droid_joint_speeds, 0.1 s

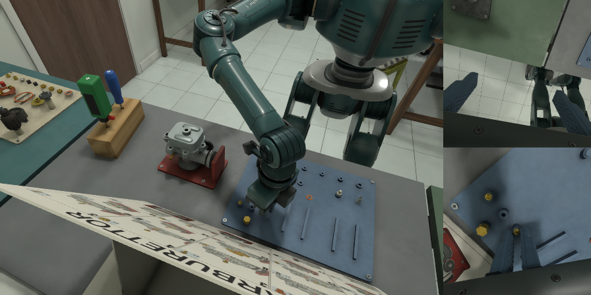R joints 87 25 -103 75 -89 75 -16, 539 -130 28, 0 0 -100, -92 40 0, 11. L joints 140 78 -108 114 -67 113 -140, 331 366 307, 0 0 -100, 0 -100 0, 110. Torso joints 361. Base. Camera 861 -113 563, -63 -25 -73, -37 93 0

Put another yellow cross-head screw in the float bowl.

[-0.01, 0.00, 0.00, -0.01, -0.01, -0.01, 0.00, 0.90, 0.00, 0.00, 0.00, 0.00, 0.00, 0.00, 0.00, 0.00, 0.000, 0.000, 0.000, 0.00]
